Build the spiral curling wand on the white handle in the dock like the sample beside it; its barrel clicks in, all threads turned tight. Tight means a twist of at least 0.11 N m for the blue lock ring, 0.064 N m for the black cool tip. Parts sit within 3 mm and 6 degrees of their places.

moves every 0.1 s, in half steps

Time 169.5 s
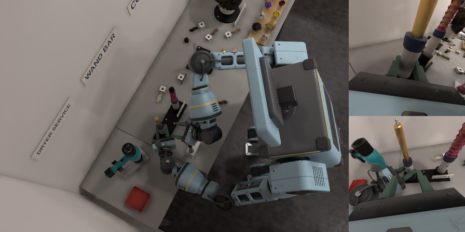C571 R462879358422558523529500596052e494817413 L442907371482524595598500518033e519886283

R561438498494452477500
R564454504496448473500
R564468512500446472500e517482607
R562486522501446473500e523494605
R561502529504446473500
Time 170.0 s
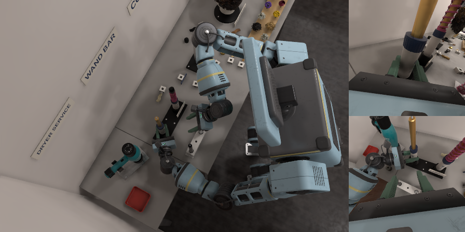C571 R480871362436576488481499598052e499808438 L442907371482524595598500518033e519886283

R558518535507446473500
R558530541508448475500
R557544548510450476500e537516585
R554554554511450477500
R550558555514452480500
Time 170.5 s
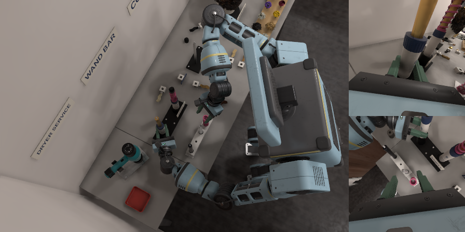C571 R495881374465589472438500578052e509812462 L442907371482524595598500518033e519886283

R543560551514458483500
R533550541511468489500
R523534528507478493500e514508517
R511518517504488496500e509500508
R503506506503496497500
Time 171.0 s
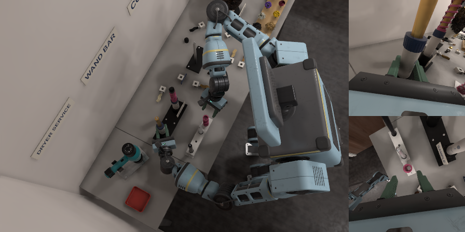C571 R502891382479594473422500562052e514816471 L442907371482524595598500518033e519886283

hold
R500500500
hold
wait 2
R497508497
R493516496
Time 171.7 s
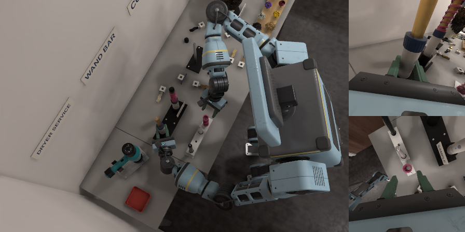C571 R501892382479594473422500563052e514817471 L442907371482524595598500518033e519886283

R490528493
R489538492
R487546487
R489552486
R490546487e483524477
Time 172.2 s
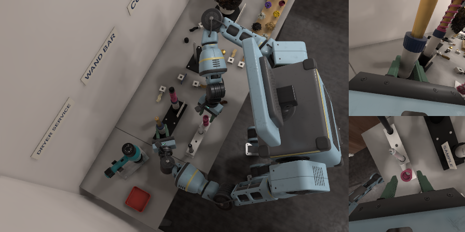C571 R498904379479594473422500562052e509824467 L442907371482524595598500518033e519886283

R491536489
R493524493
R497514497
R499504499
hold
R501500499
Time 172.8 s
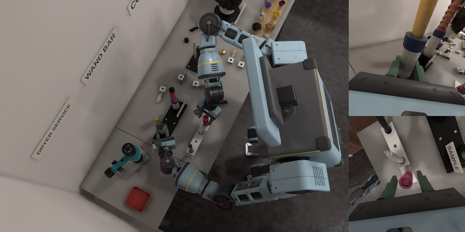C571 R497909378479594473422500562052e507827464 L442907371482524595598500518033e519886283

hold
hold
R500500500
hold
hold
R500500500500500500474
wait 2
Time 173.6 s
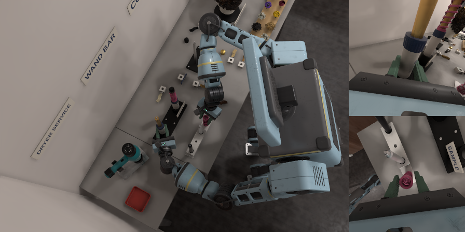C571 R497909378479594473422500562032e507827464 L442907371482524595598500518033e519886283

hold
hold
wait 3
R500490500
R500476500
R501456501
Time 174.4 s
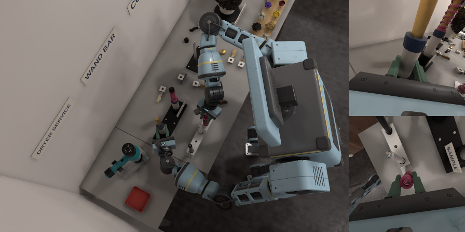C571 R497906378479594473422500562029e508826464 L442907371482524595598500518033e519886283

R499438504
R484424513500504500500e520446517
R472418520500508500500e526442520
R453416513500510500500
R438416500500514500500
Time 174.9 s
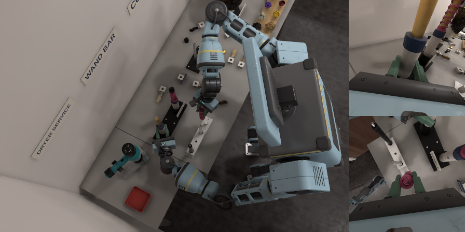C571 R491886381477594474425500566029e513813469 L442907371482524595598500518033e519886283

R429418489500516500500
R429418483500516500500e494458475
R429418480500514500500e490460465
R429418480500514500500e490460462
R429420480500516500500e487468459
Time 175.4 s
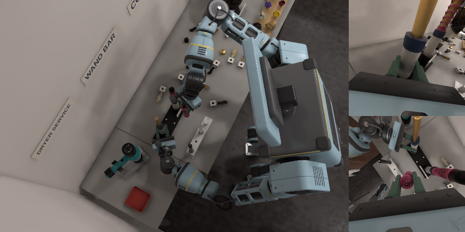C571 R471864377474594478436500577029e511803462 L442907371482524595598500518033e519886283

R429418478501516501500e487468456
R429420478500516500500e486470449
R432418478500514500500e487470448
R438430480500514500500e490474451
R446438483500512503500
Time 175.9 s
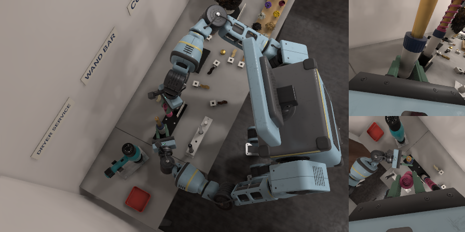C571 R453842371472594482447500585029e507795448 L442907371482524595598500518033e519886283

R462458487501508501500
R477472492500506500500
R489488497
hold
hold
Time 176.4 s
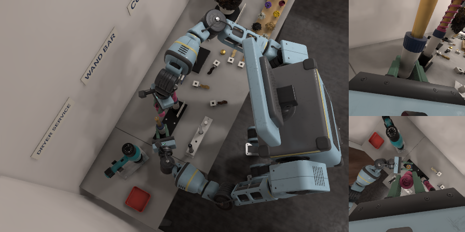C571 R447835370470594484451500587029e506793442 L442907371482524595598500518033e519886283

hold
hold
R494502497
R489504494
R479506490
R473510487
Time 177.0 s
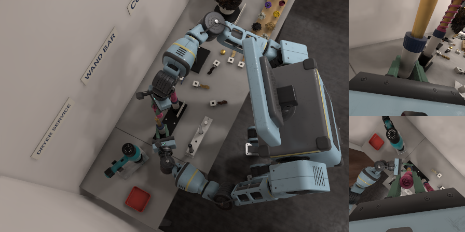C571 R443836368470594484452500587029e505794440 L442907371482524595598500518033e519886283

R473518490499500499500
R477528492
R487542496
R497550497
R500560500
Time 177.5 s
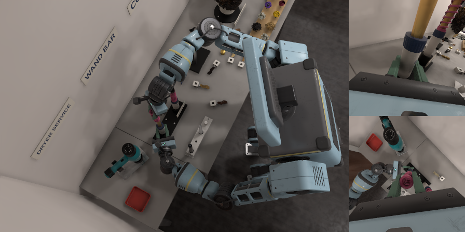C571 R439847367471594483451501587029e502799437 L442907371482524595598500518033e519886283

R500566500
R500572500
R500572500
R501564501
R500550500e496516501
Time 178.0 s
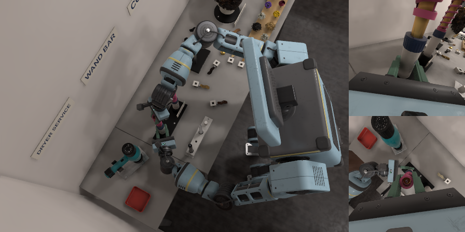C571 R439865367471594483451501587028e500807439 L442907371482524595598500518033e519886283

R500536500
R500524500
R500514500
R500508500
R500504500501500499500
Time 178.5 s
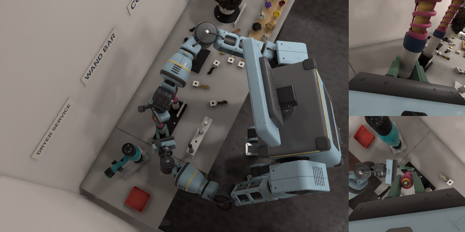C571 R439870367471594483451501587028e499809439 L442907371482524595598500518033e519886283

hold
hold
R500502500500500500527
hold
hold
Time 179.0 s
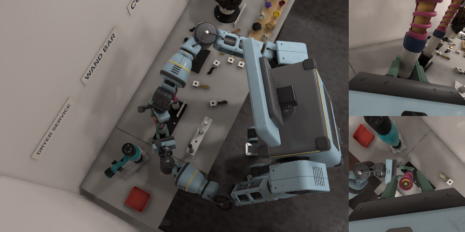C571 R439870367471594483451500587055e499809439 L442907371482524595598500518033e519886283

hold
R500496500
R503490500
R506478503
R513462507
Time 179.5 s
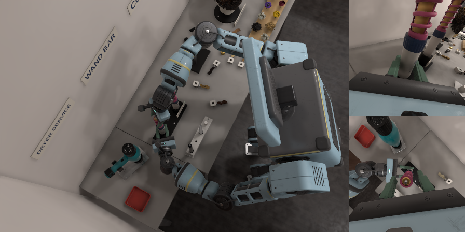C571 R440867367471594483451501587055e499808440 L442907371482524595598500518033e519886283

R517446514
R520436528500504500500
R516436547500508500500
R503466571500512500500
R490500592500518500500e527498561
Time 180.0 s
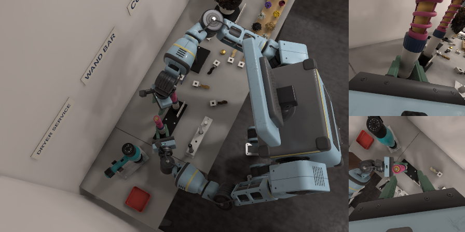C571 R443854380470594485458501591055e505801449 L442907371482524595598500518033e519886283

R485520603500522500500e529508565
R485520606500522503500e530512564
R488524606500522503500e533516564
R489524605500522500500e531518556
R492524605500522500500e534516554
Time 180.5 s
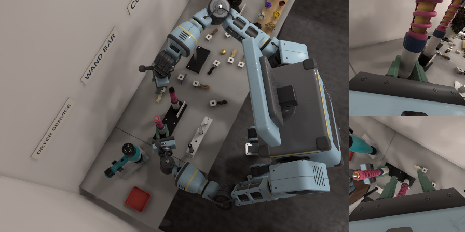C571 R440860409467594491477501597055e513805466 L442907371482524595598500518033e519886283

R496528606501524501500
R500528605500524503500
R502532603500524503500
R503534602501524501500
R507534603501524501500e541516541
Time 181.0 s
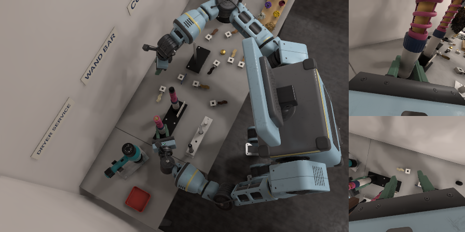C571 R440869437464593500499500600055e523811479 L442907371482524595598500518033e519886283

R512536602501524501500
R517538599501526501500
R523544596500526500500
R527546595500526503500
R533548595501526501500
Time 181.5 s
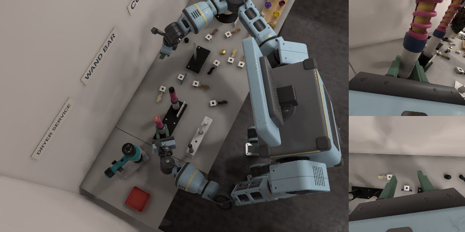C571 R446880464463593508523500597055e535818489 L442907371482524595598500518033e519886283

R536548592501526501500
R540550588501526501500
R546552582501524501500
R551554576501524501500
R554556573501524501500
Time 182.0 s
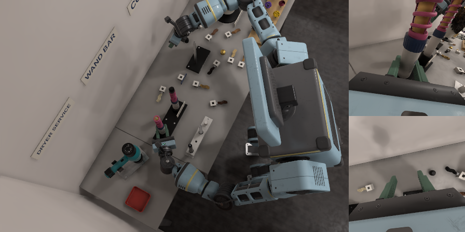C571 R459895486465592517545500589055e549826497 L442907371482524595598500518033e519886283

R560558570501524501500
R562558565501524501500
R561554552501520501500
R554546542501518501500
R538532530501512501500
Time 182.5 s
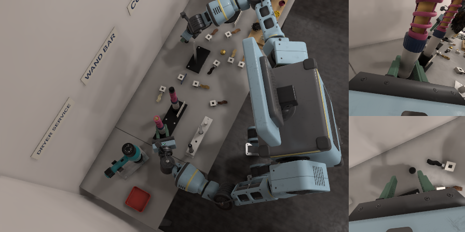C571 R474909501468591525561500579055e563832500 L442907371482524595598500518033e519886283

R524520518500508500500
R513510507
hold
hold
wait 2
R499506501
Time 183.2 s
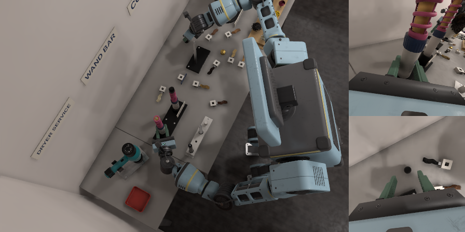C571 R476911502468591525563500578055e565832501 L442907371482524595598500518033e519886283

R499514501
R499526504
R494534506
R492544509
R487548510
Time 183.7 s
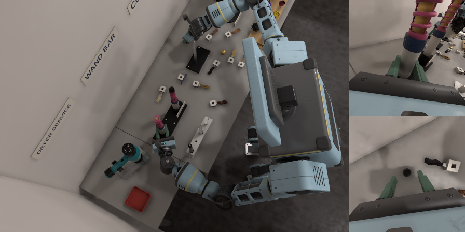C571 R475920504469592525563500578055e561833500 L442907371482524595598500518033e519886283

R487544510
R489534509
R493522507
R496512504
R499506501
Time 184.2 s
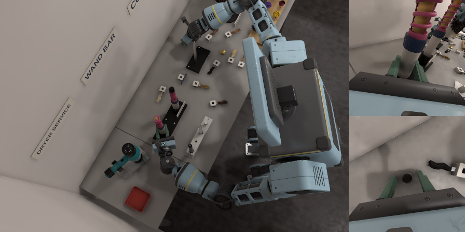C571 R473927506468592525563500578055e555834498 L442907371482524595598500518033e519886283

hold
hold
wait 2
R500500500500500500460
hold
hold
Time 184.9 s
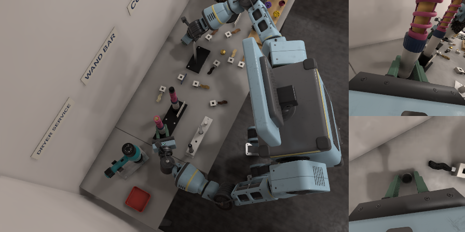C571 R473927506468592525563500578030e554834498 L442907371482524595598500518033e519886283

hold
hold
hold
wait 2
R500490500
R500476500
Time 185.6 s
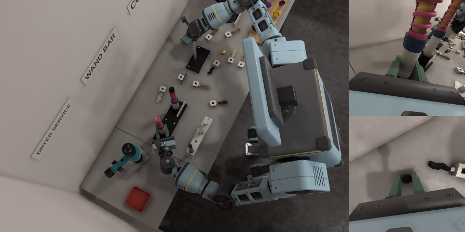C571 R473925506468592525563500578026e555834498 L442907371482524595598500518033e519886283

R499458499
R494442494500498500500
R482428482500490500500
R466422466500484500500
R453424454500478500500
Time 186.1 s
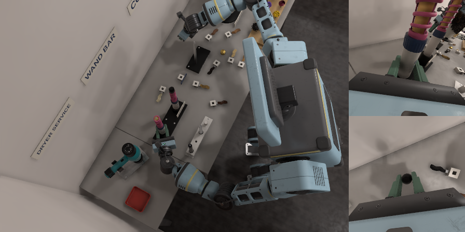C571 R467908501466591523556500583026e558832499 L442907371482524595598500518033e519886283

R446430444500474500500
R446434438500474500500
R447432434500472500500
R452434429500470500500e458478486
R453436428500472500500e459470485
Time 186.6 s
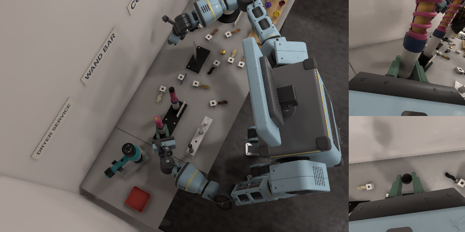C571 R453890483462591514533500594026e549827497 L442907371482524595598500518033e519886283

R454438424500472500500
R457440421500470500500
R463444418499468501500
R467446414499468501500
R471450410500468500500
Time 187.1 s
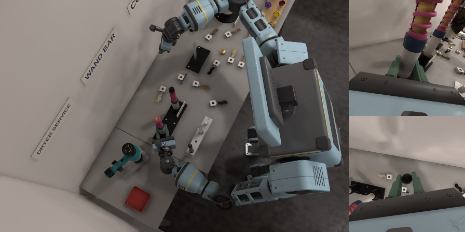C571 R443874461459591502505500600026e537821491 L442907371482524595598500518033e519886283

R476452405500468500500
R480456404499470501500e459472468
R484458402500470500500
R490460400500468500500
R494466398499468499500
